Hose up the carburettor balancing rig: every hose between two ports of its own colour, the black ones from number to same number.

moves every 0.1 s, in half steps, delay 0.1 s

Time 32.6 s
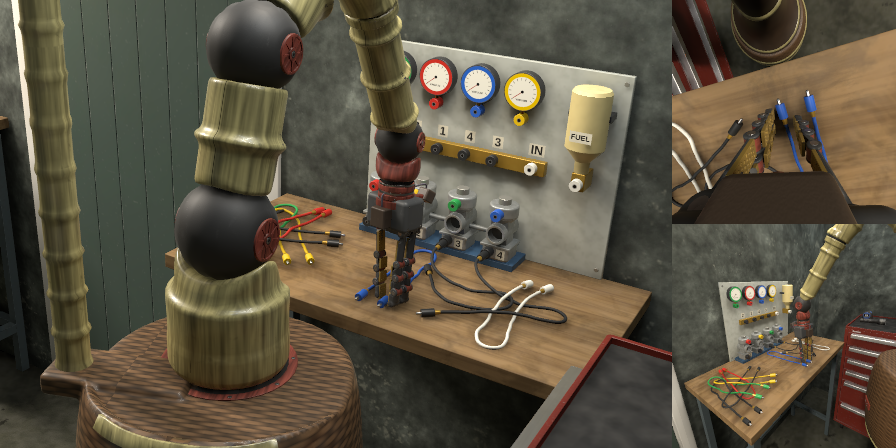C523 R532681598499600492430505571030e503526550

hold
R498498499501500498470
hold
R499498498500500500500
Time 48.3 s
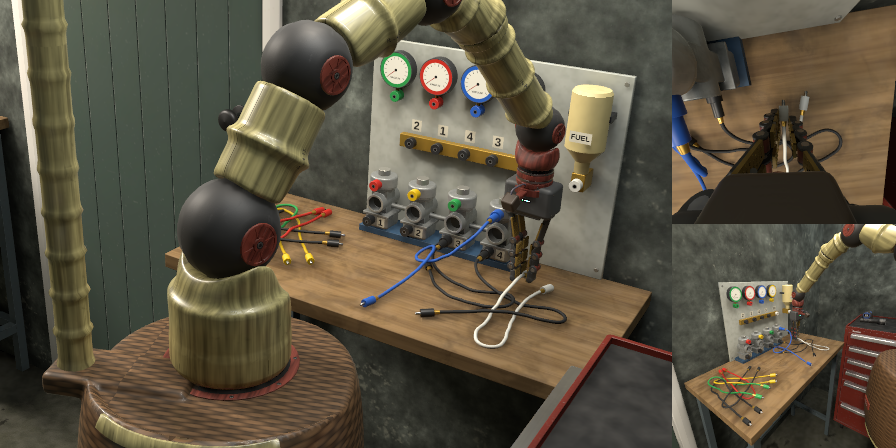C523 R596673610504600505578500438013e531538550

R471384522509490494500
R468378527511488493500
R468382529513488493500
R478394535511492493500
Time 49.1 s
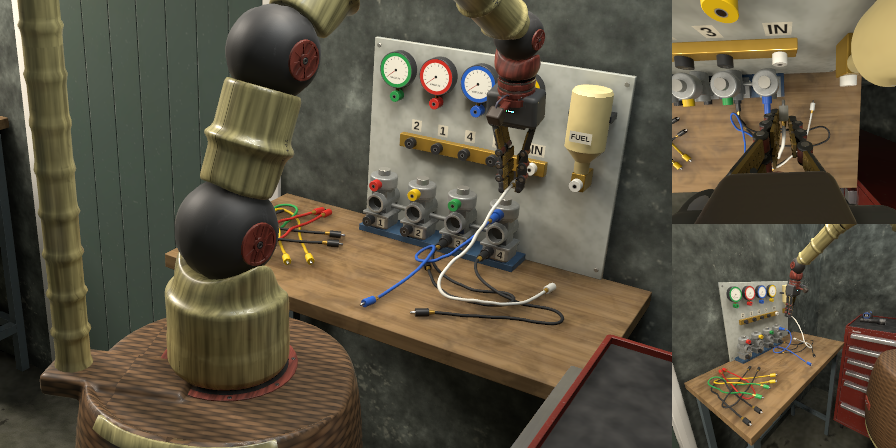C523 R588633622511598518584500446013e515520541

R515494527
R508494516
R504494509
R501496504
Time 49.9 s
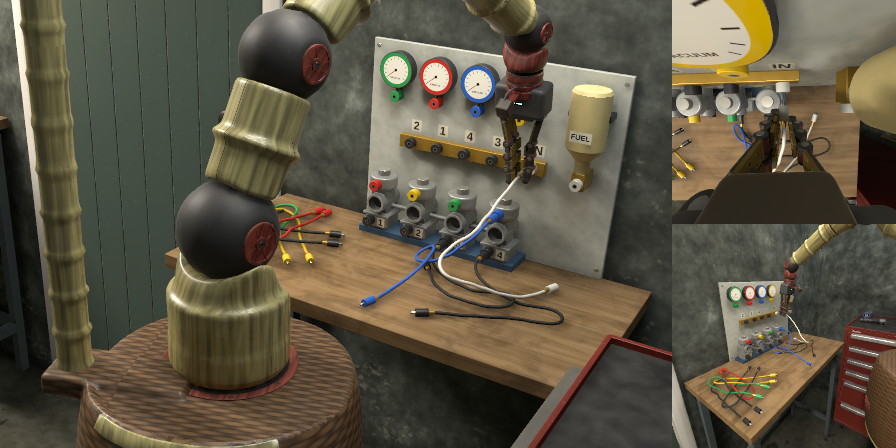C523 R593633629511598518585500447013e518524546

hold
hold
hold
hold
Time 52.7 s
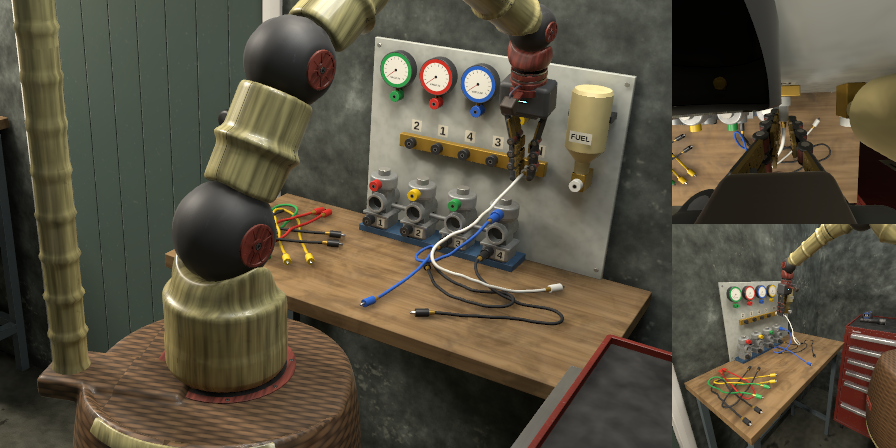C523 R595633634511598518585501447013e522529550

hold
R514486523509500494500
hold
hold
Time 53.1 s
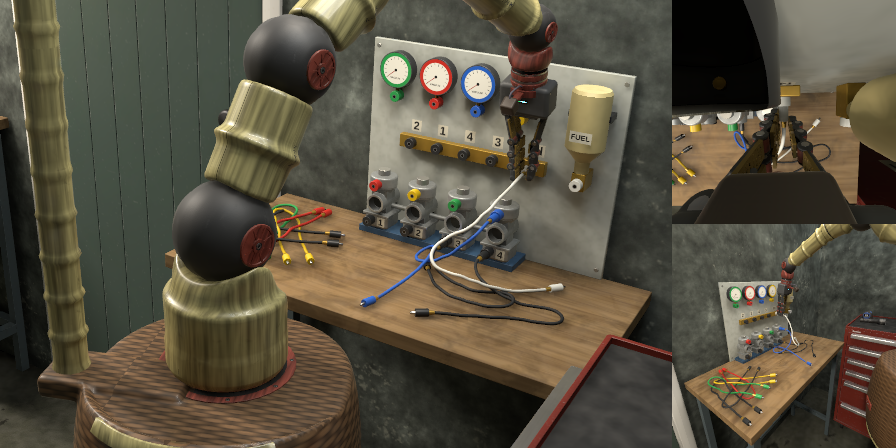C523 R595633634511598519585501447013e522529550

R508488516505500495500
R503492505501500498500
R498494499500500500500
R494494493500500500500
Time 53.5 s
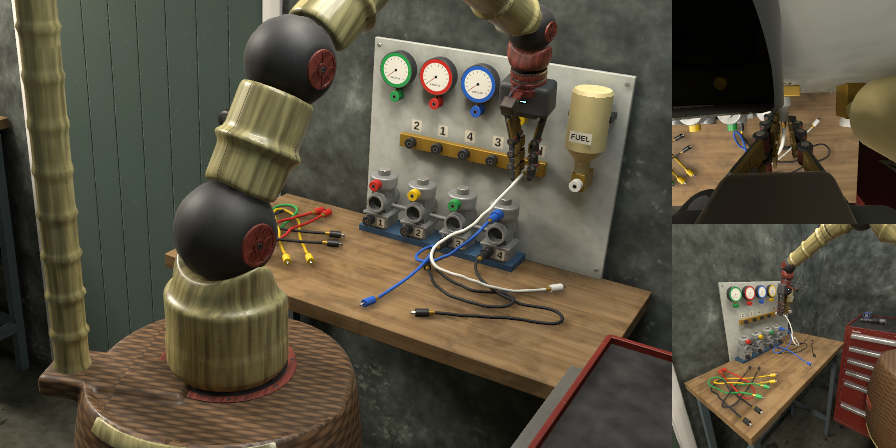C523 R595633634511598518585500447013e521528550

R494496493500500500500
hold
R494496493
hold
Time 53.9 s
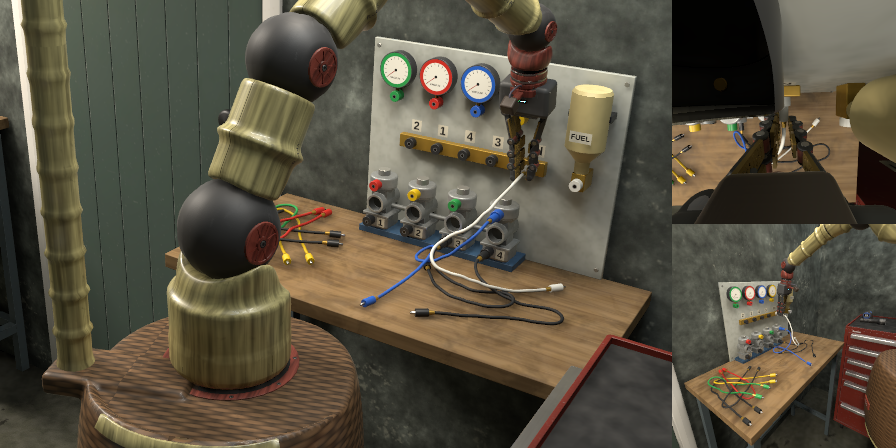C523 R595633634511598518585500447013e521527549

hold
R497494497500500500500
hold
hold
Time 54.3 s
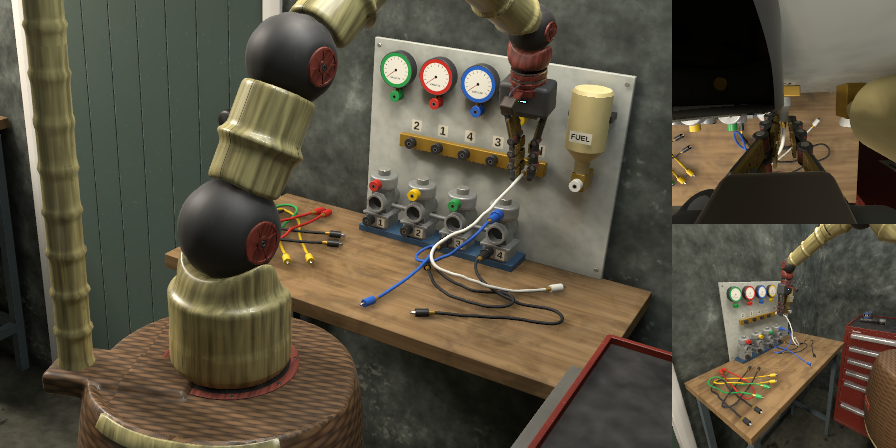C523 R595633634511598518585500447013e520527548

hold
R497494495500500500513
hold
hold
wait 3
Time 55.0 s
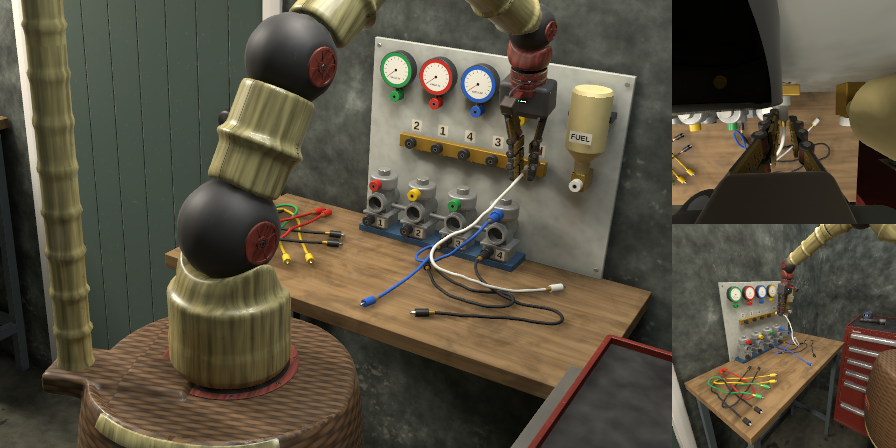C523 R595633633511598518585500447019e520527548

hold
hold
R495492495
R488470478
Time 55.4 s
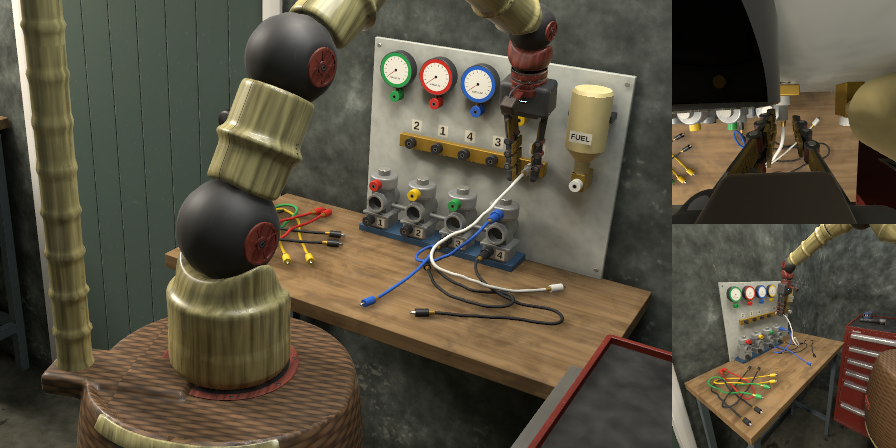C523 R595633633511598518585500447026e521527549

R488450460500502500500
R499448438500510500500
R511472429498520501504
R522520432498532501500
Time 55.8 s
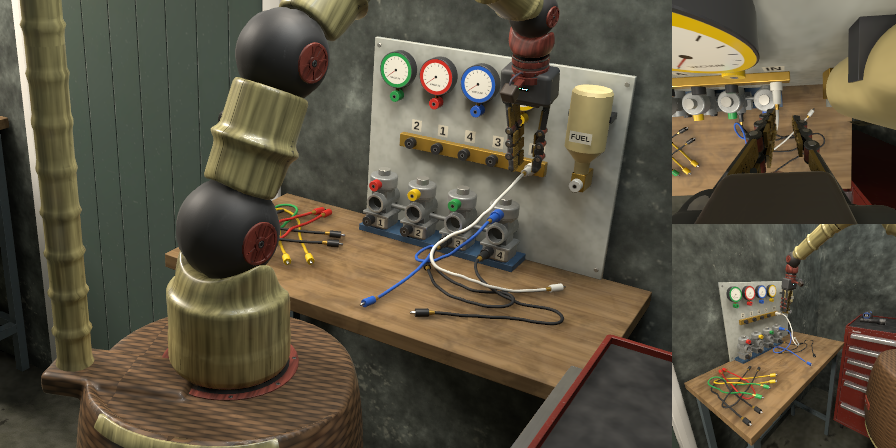C523 R594625625512598517582500443026e517521543

R522566443498542501500
R519608452498554501500
R514626459498560501500
R512632466500560500500
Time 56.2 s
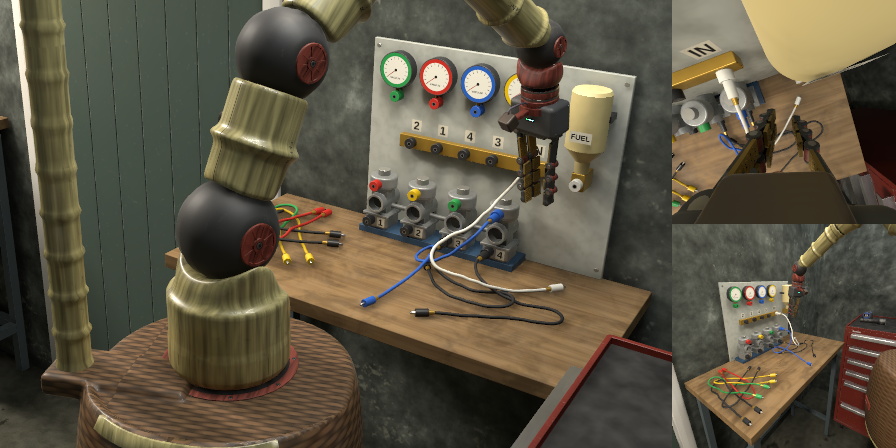C523 R599640614516598512561500420026e519523541

R511622470500550500500
R509600479499534498500
R508574490499520498500
R508546498
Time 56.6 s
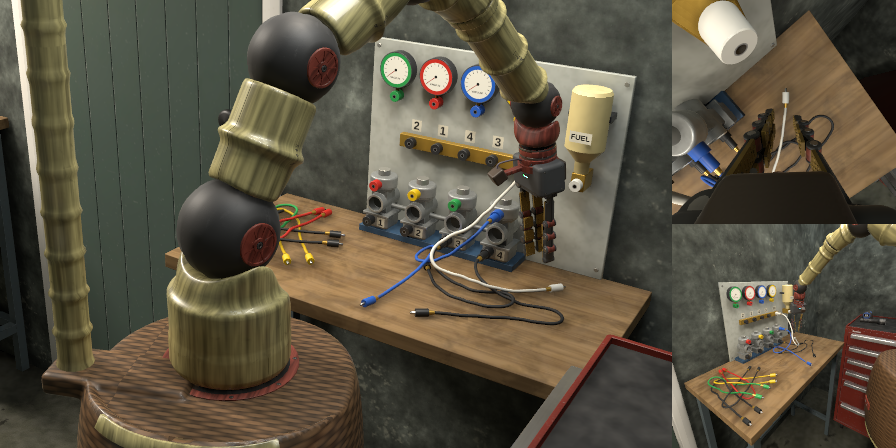C523 R602662609517598507535500406030e527532546

R508526500
R506512500
R504506499
hold
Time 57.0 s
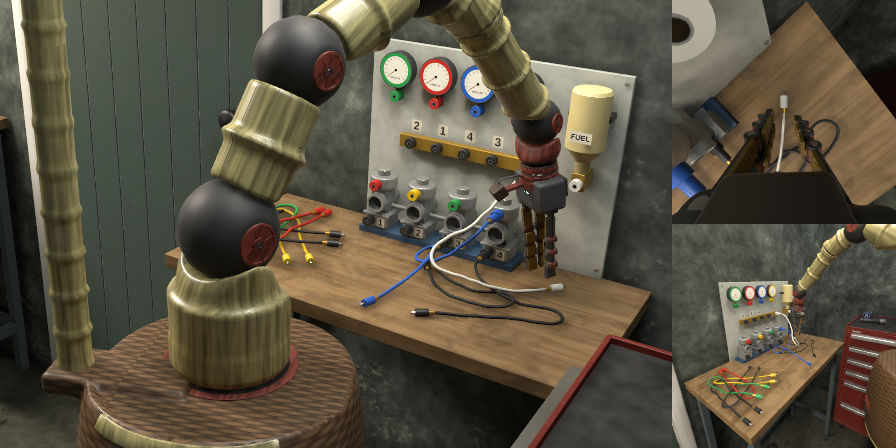C523 R604670609518598506532500405030e530537549

hold
hold
R507520502500502500500
R517542504500504500500
R517552504
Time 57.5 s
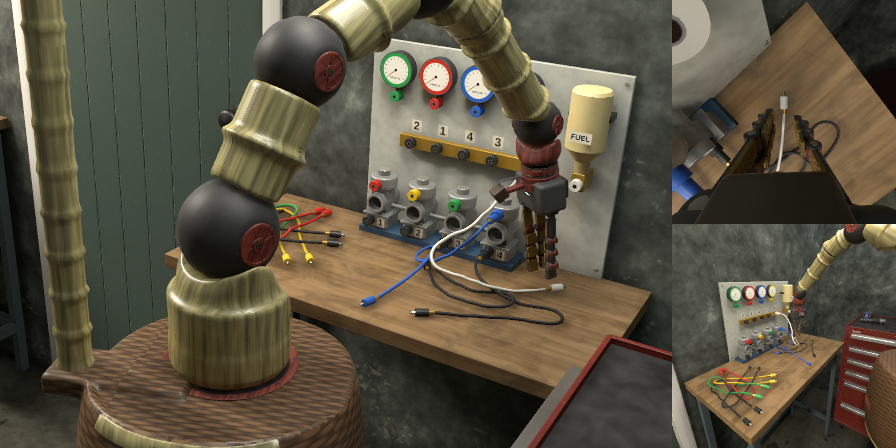C523 R604671609518598506531500405030e531538549

R511536503
R502516499502500499500
hold
hold
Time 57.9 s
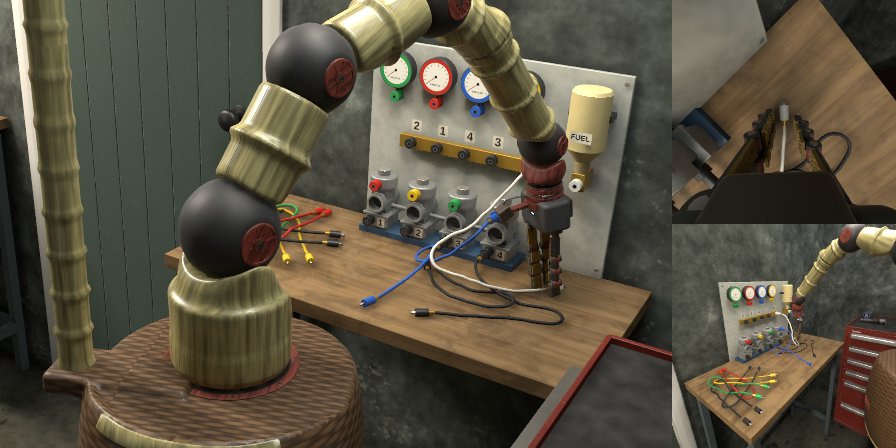C523 R607680610518598506530500405030e535544552

R498496499500500500470
hold
hold
hold
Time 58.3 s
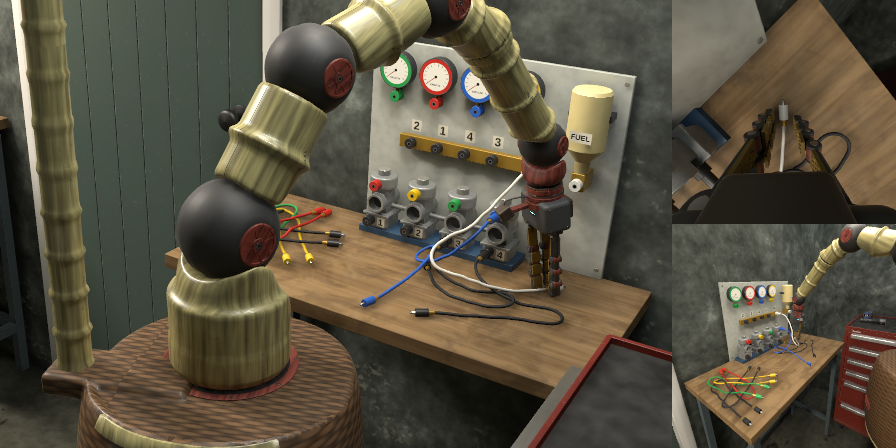C523 R607680610518598506530500405030e535544552

hold
hold
hold
hold
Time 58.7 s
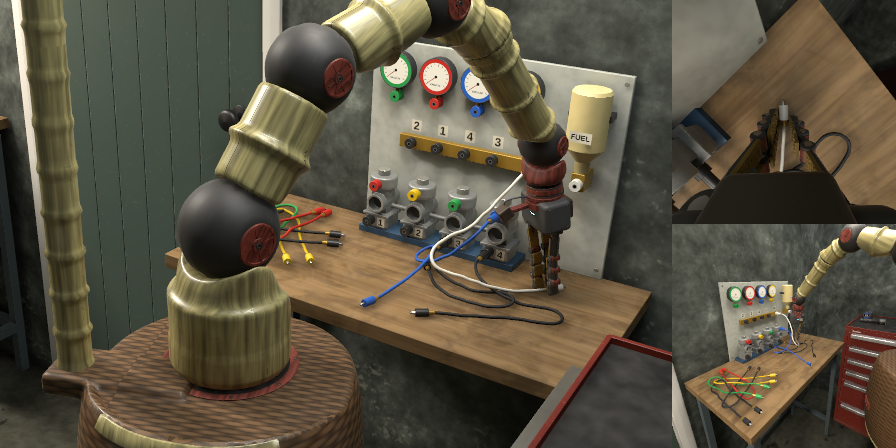C523 R607680610518598506530500405015e535544552

hold
hold
hold
hold
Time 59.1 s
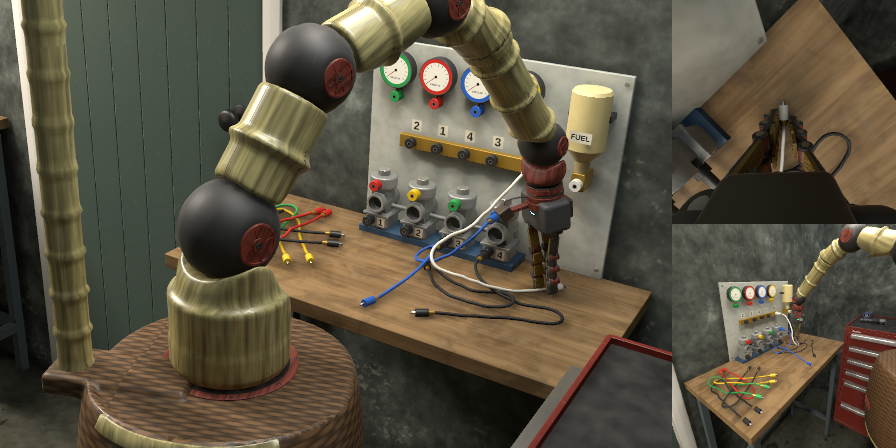C523 R607680610518598506530500405013e535544552

hold
hold
R493476498
R490452494499498498500
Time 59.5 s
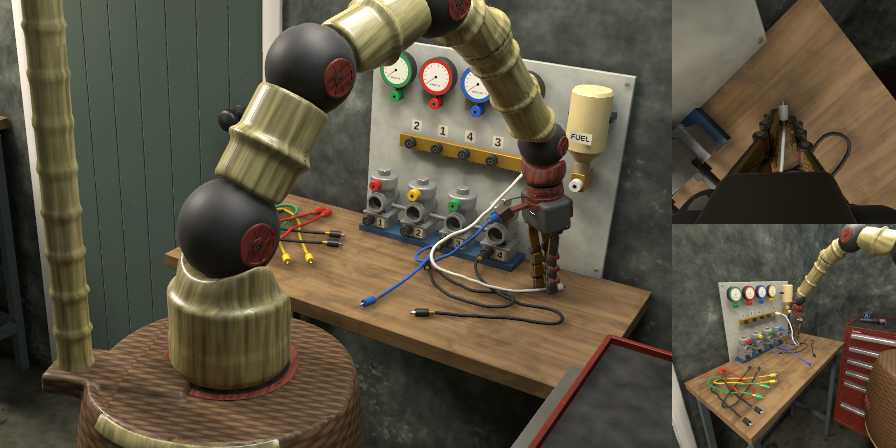C523 R607680610518598506530500405013e535544552

R487422489501486498500
R485406481500472500500
R487386474501454502500
R488376468501440502500
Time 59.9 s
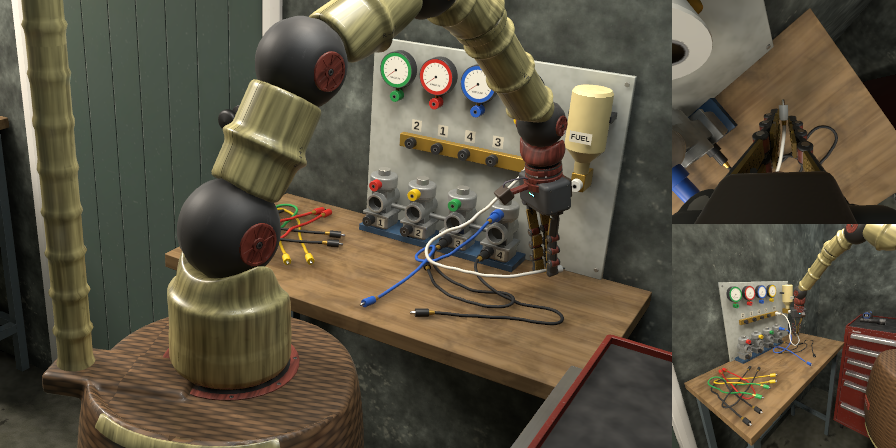C523 R605667608519598508539500408013e530535547

R489374466500432500500
R491378467500434500500
R497394480498446501500
R503414495499462502500
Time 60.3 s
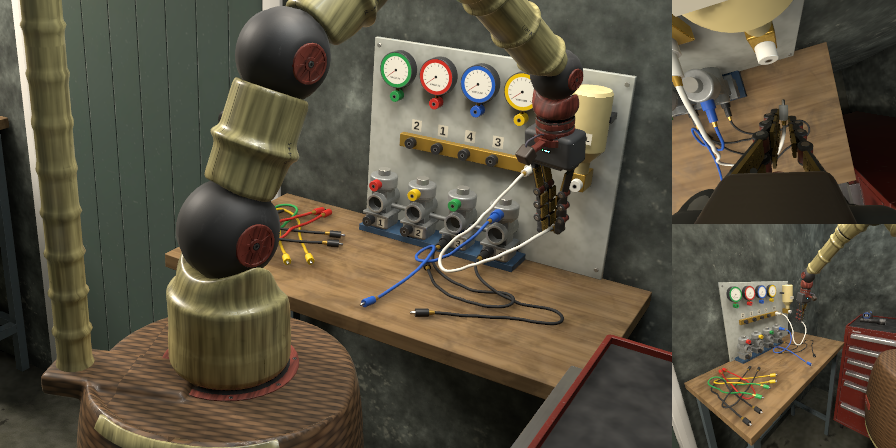C523 R603643602514598515573500432013e522522535

R512448515501480502500
R520474528500490500500
R520492530
R517494527
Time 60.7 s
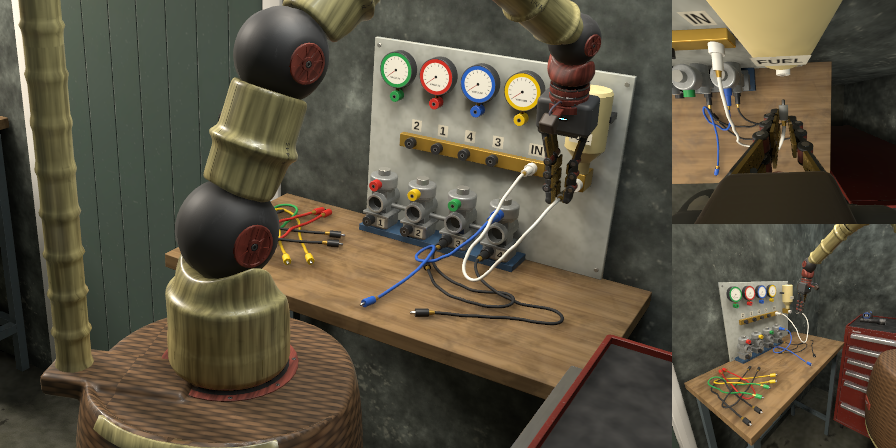C523 R606632604510598517585500447013e522521534

R508496516
R504494509
R501494504
R501496502
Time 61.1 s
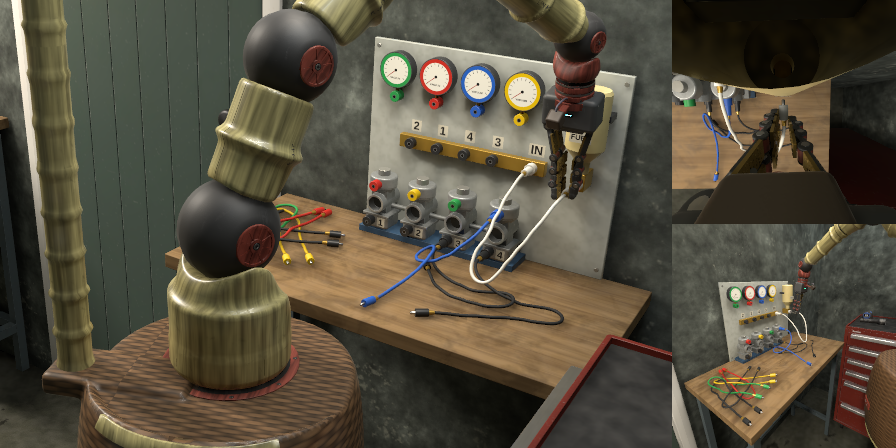C523 R609632608511598517585500447013e524523536

R498498501
hold
hold
hold
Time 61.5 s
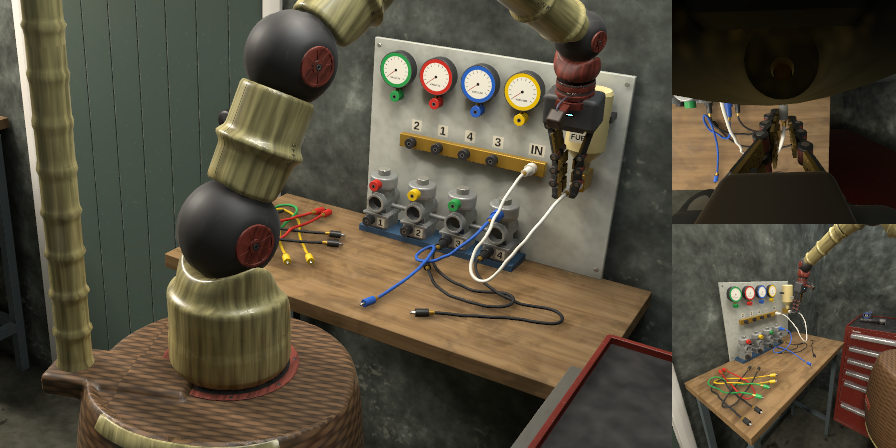C523 R609632609511598517585500447013e525523537

R498496499
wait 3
R500496500500502500500
R503496503499502502500
R504496509
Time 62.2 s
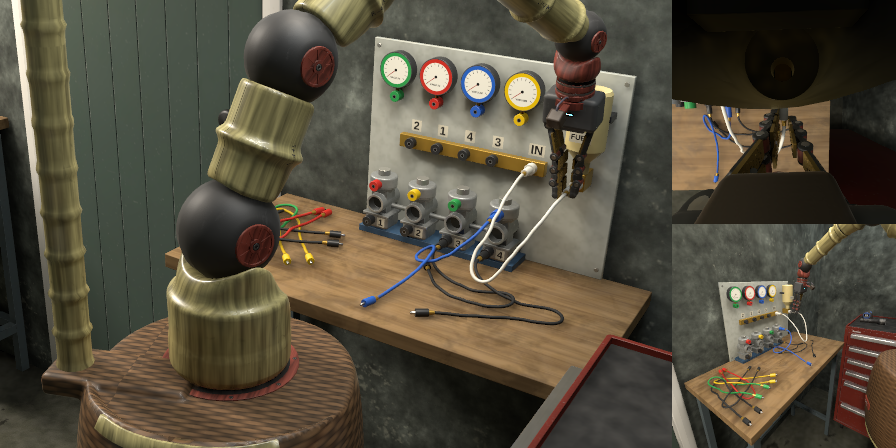C523 R609632609511598517585500447013e525523537

R507498513500500500500
R507496513
R505494511501500498500
R505492511503500497500
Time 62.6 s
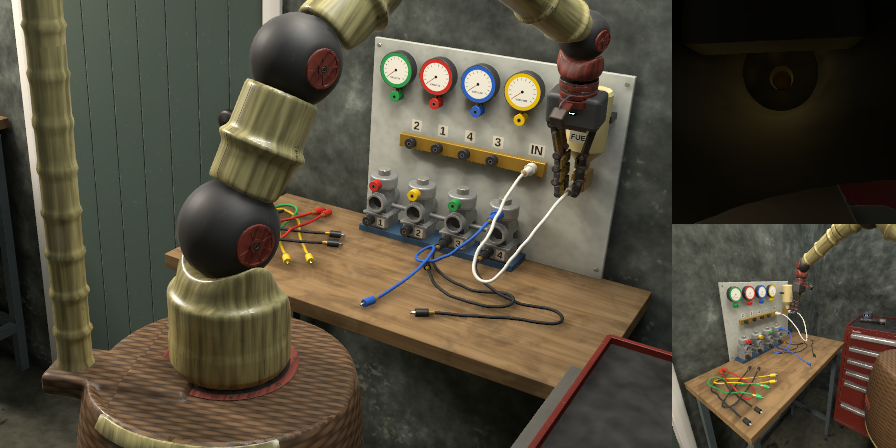C523 R611632611509598516584501446013e527525539

hold
hold
hold
hold
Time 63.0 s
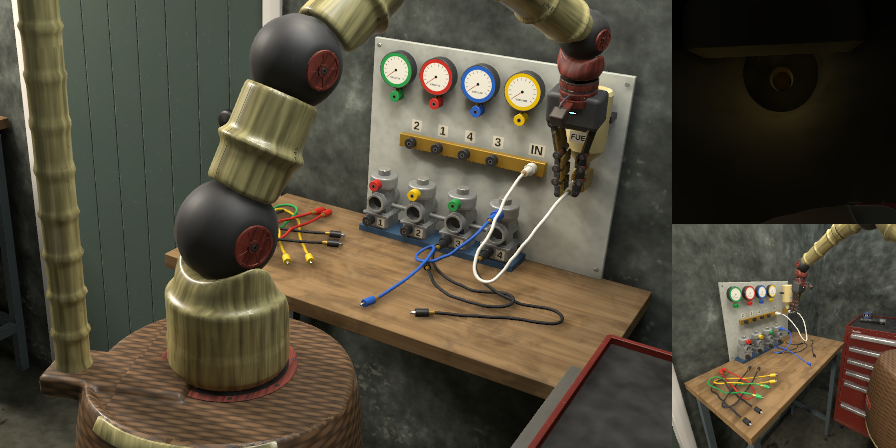C523 R611632611509598516584501446013e528526540

R503494505
R501494502
R500494500
R498494499502500499500
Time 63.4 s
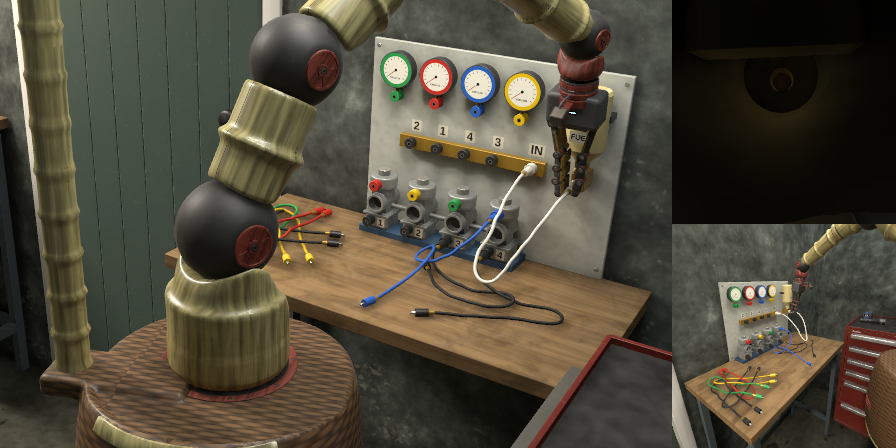C523 R611632611510598516584500446013e527526540

R498494499500500500500
R497496497500500500510
R497496497500500500506
hold
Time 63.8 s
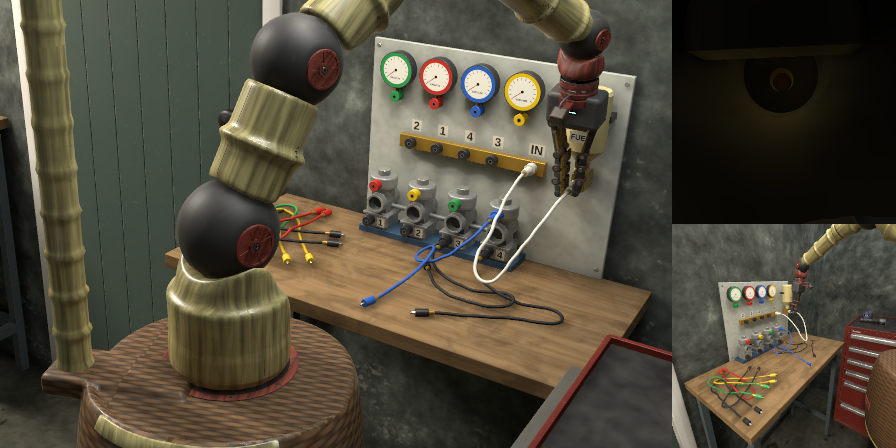C523 R611632611510598516584501446013e527526539

hold
hold
hold
R495496497
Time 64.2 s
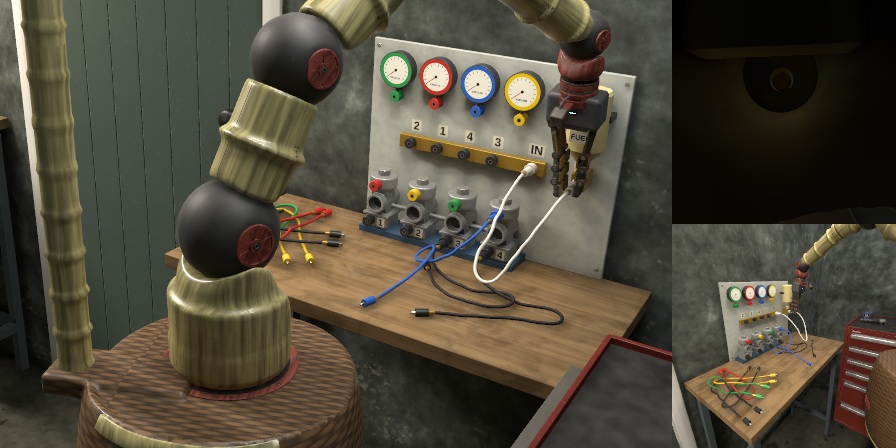C523 R611632611510598516584501446019e527525539

R491500490
R487506483
R486508479
R484508479
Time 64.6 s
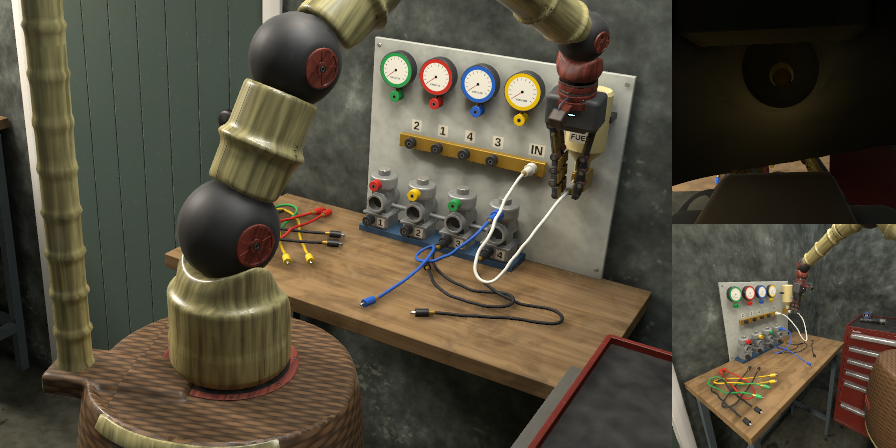C523 R610633610510598516584501446019e526525538

R488504487
hold
R498496499
hold
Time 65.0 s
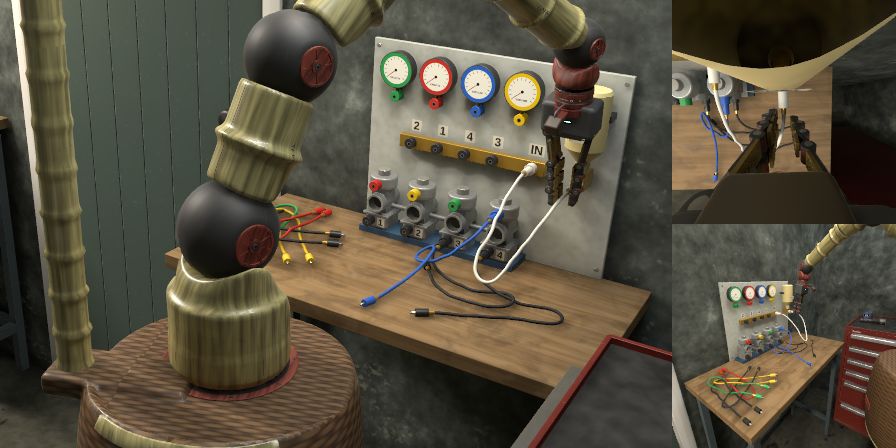C523 R608635607510598516584501446019e525524537

hold
hold
R497494497
R499494496499500498481
R499494498
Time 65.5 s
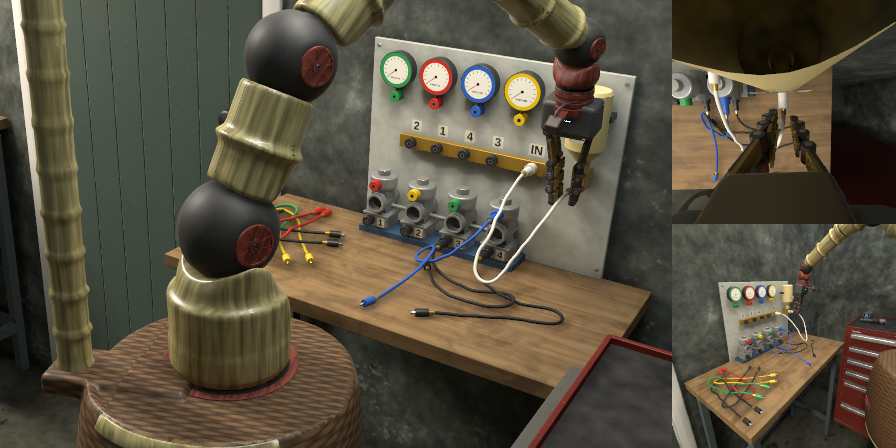C523 R608634607510598516584501446019e525524537

hold
hold
hold
hold
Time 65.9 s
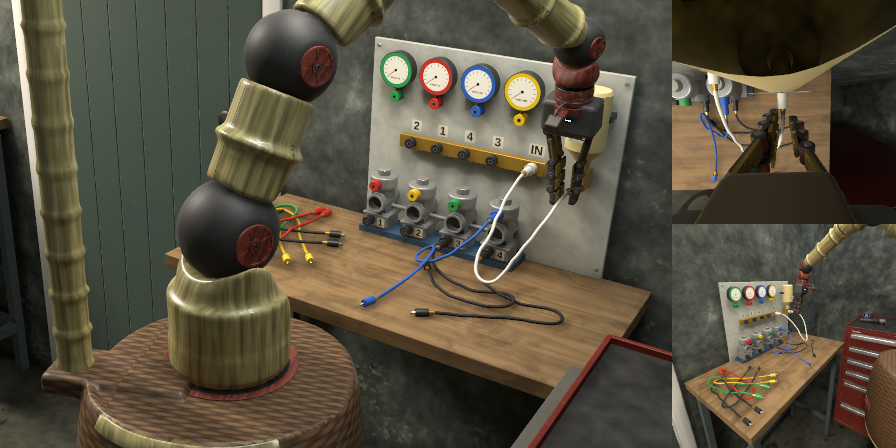C523 R608634607510598516584500446017e525524537

hold
hold
hold
hold
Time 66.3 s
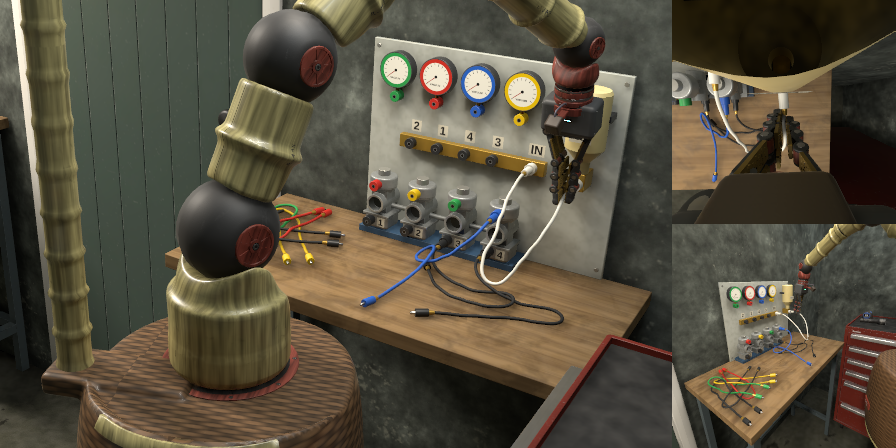C523 R608634607510598516584500446004e525524537

hold
hold
hold
hold
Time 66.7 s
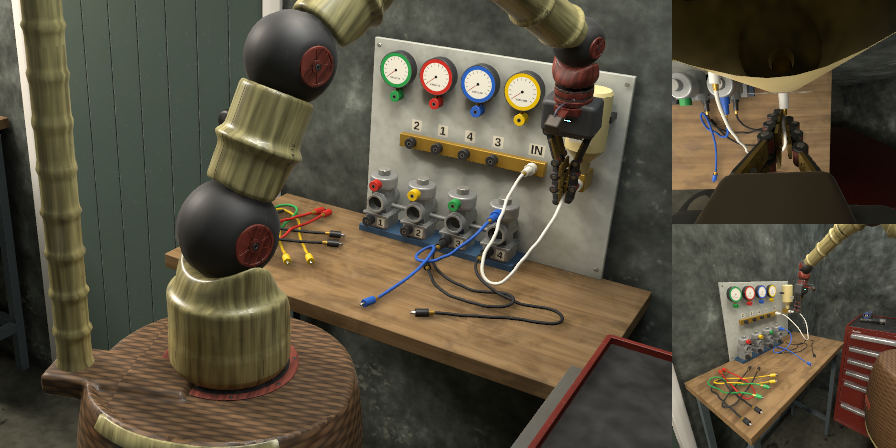C523 R608634607510598516585500447004e525524537

R497494497
R498492499
R500490500
R503492503502502499500
R507492513505502497500
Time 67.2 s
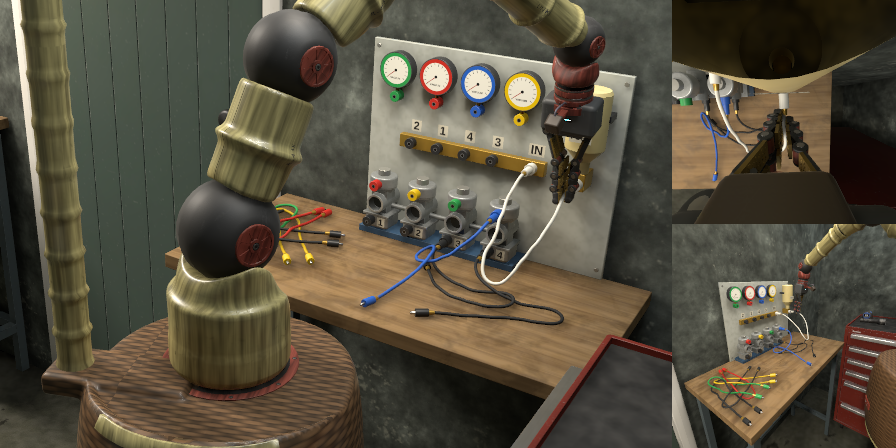C523 R608634607510598516585500447004e525524537

R513490519507500496500
R517488527507500494500
R523488533509502494500
R526488537
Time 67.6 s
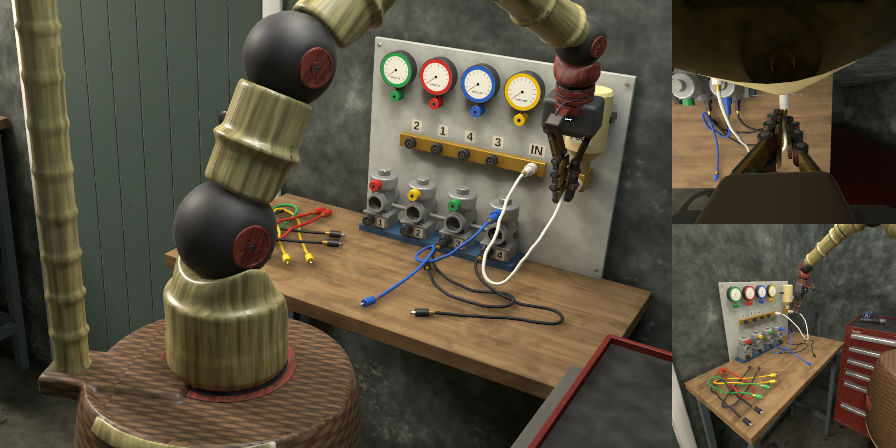C523 R608634608509598517585501447004e526525538

R528486536510502491500
hold
hold
hold
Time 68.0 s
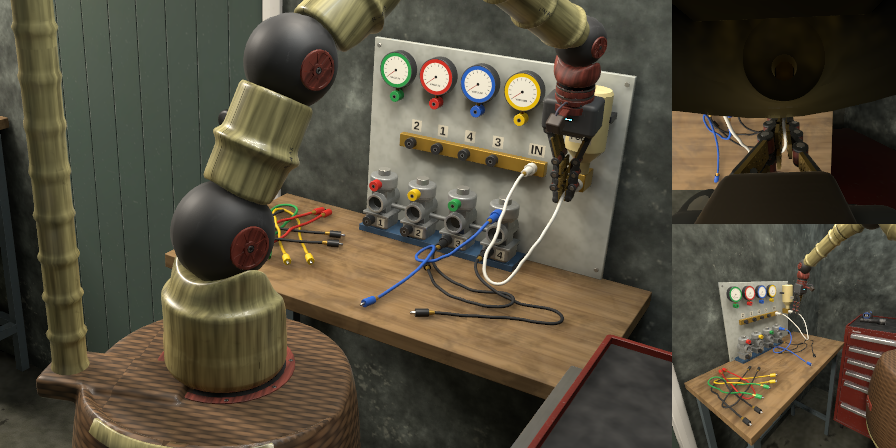C523 R609634609509598517585501447004e527526539

hold
R516486514505502495500
R506490500501502496500
R500492494499502498500
R497494488499502498500
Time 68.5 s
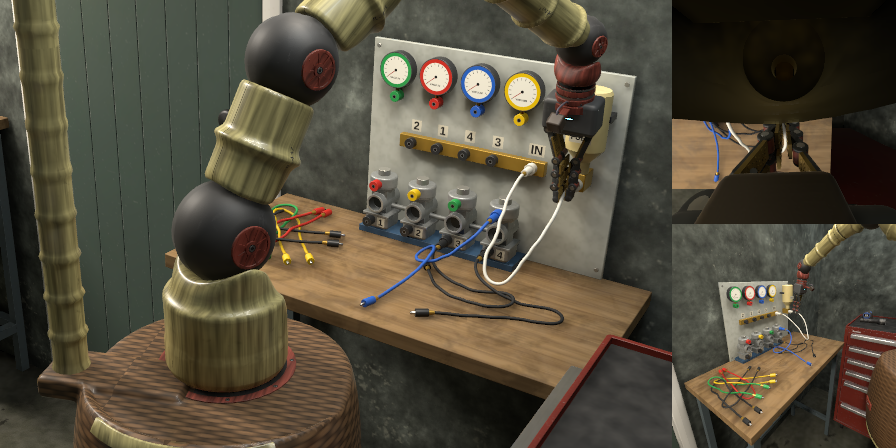C523 R609634609509598516585501447004e527526539

R496494486500502500500
hold
hold
R496494493
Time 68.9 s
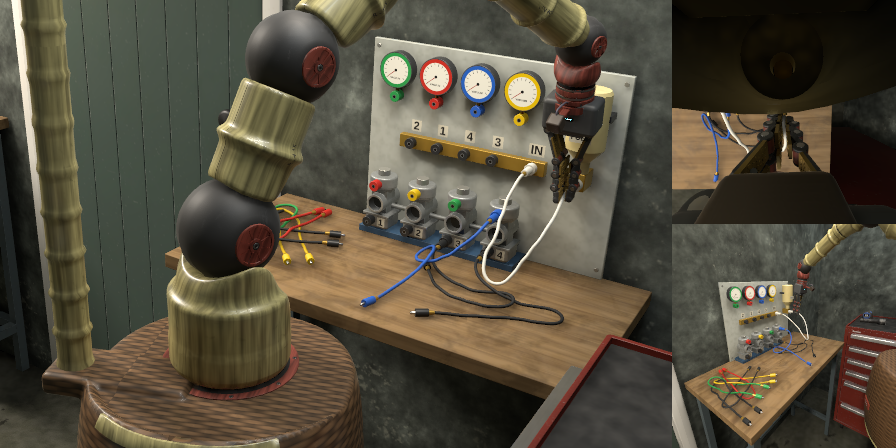C523 R609634609509598516585501447004e526524538

hold
hold
R497496497500500500500
hold
hold
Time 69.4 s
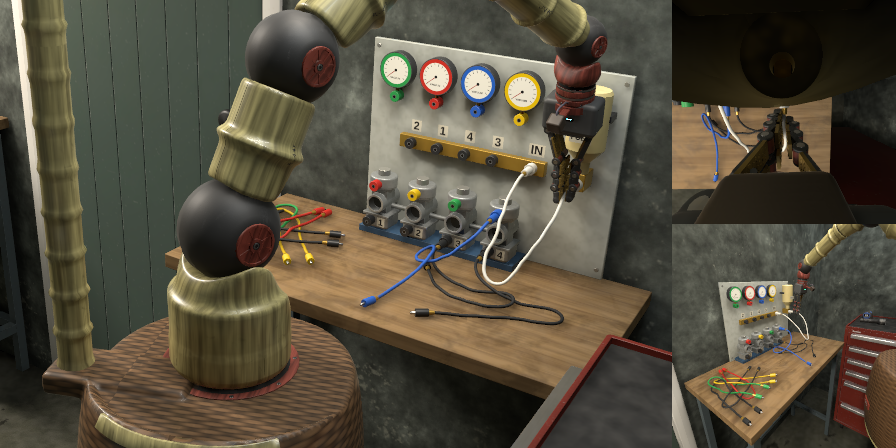C523 R609634608509598516585501447004e526524537

hold
R497496497500502500522
hold
hold
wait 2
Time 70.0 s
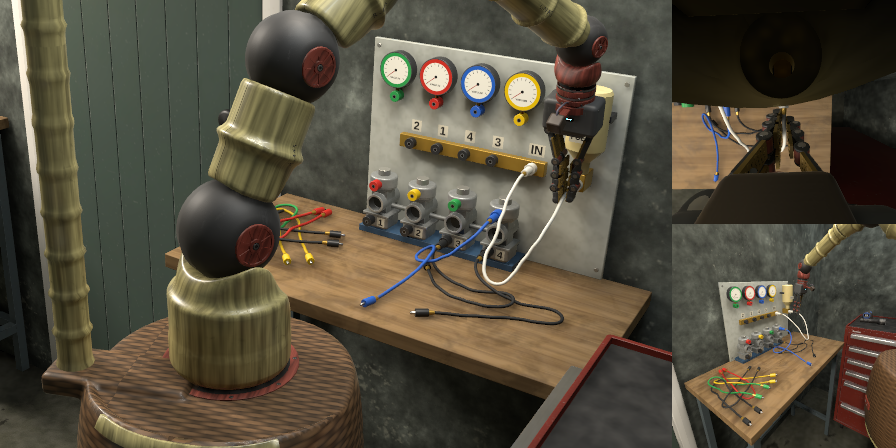C523 R609634608509598516585501447008e526524537

hold
R496496499
hold
R494486493
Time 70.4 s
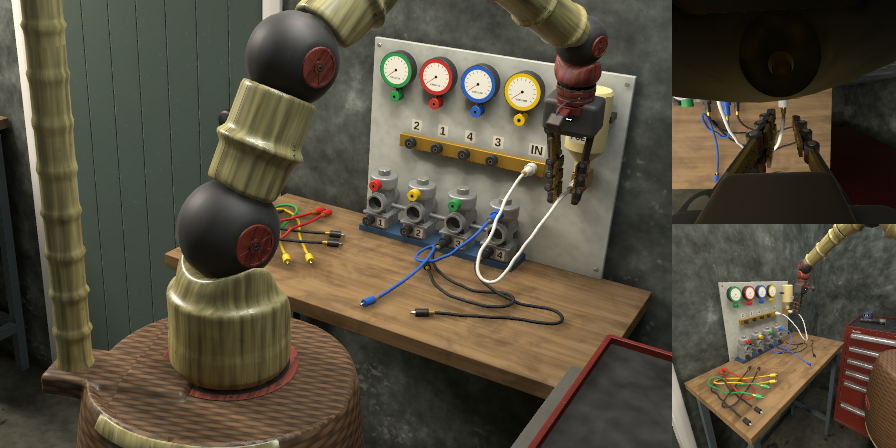C523 R609634608509598516584501446026e526524537

R485464483
R477444475
R465440478498496501500
R451450488496490501494
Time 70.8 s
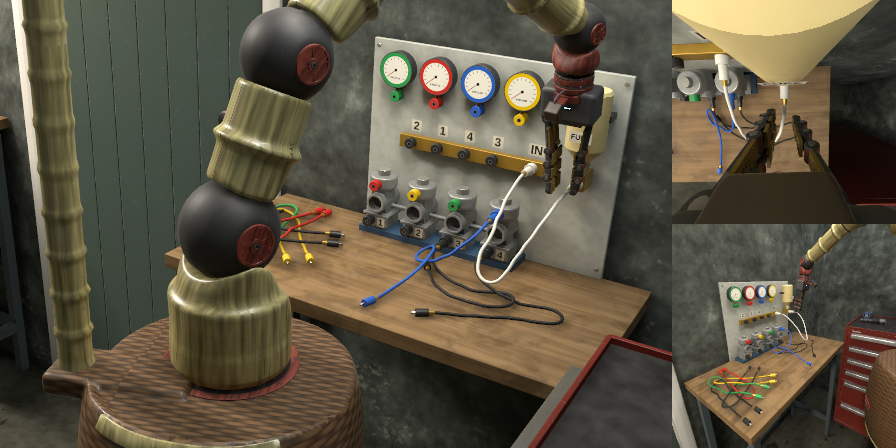C523 R606627605509598516584501446026e522521534

R434468501496484501500
R411482508494478502500
R387490511493468504500
R369496513493460504500
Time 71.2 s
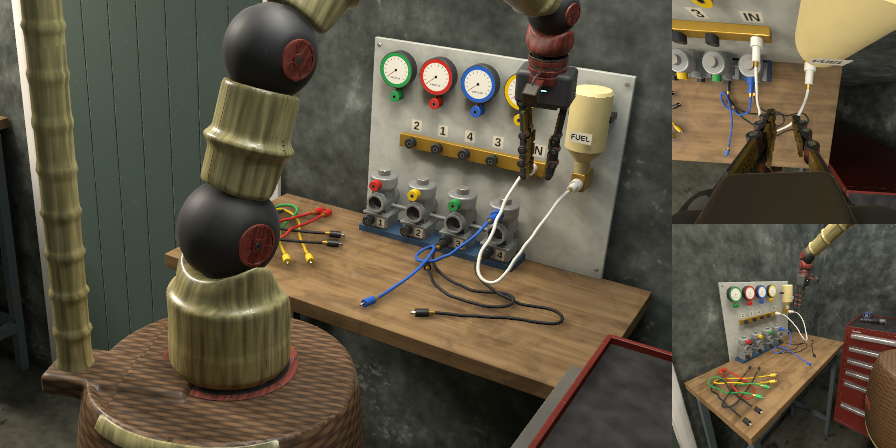C523 R592622606507599514591500458026e514515532

R363510513491456504500
R371534511489454505500
R397566510489454505500
R428594508490454503500
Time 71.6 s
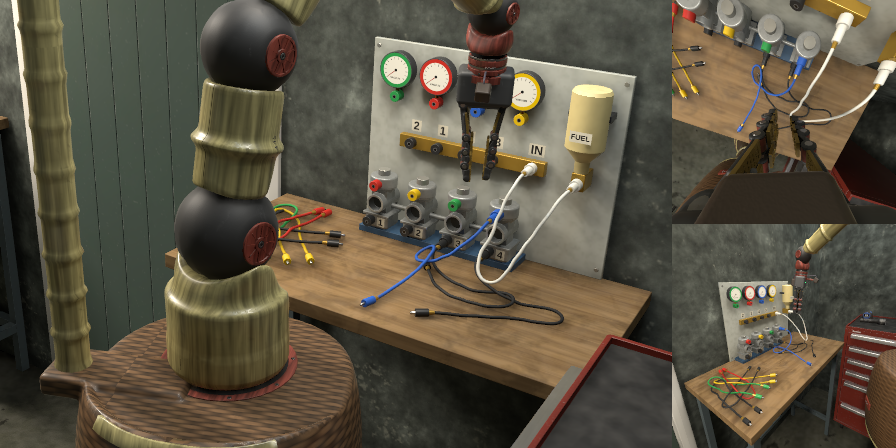C523 R566626609502600508599499487020e503511531

R455618503490456503500
R474626503492460502500
R485626500494466502500
R491612498496472499500
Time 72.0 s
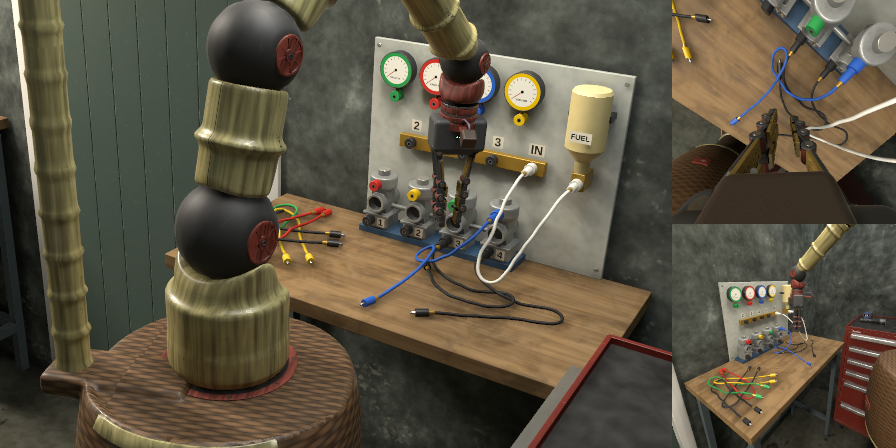C523 R558650610499600502599501516020e506517540

R495588497498482499500
R496564499499490498500
R497540503
R495524505
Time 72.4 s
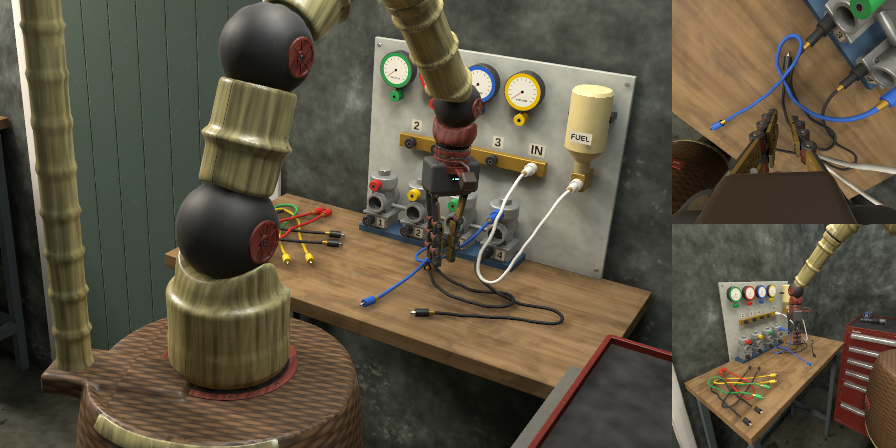C523 R557667610499600499596501528020e511526548

R497512505
R496506501
hold
R498496499
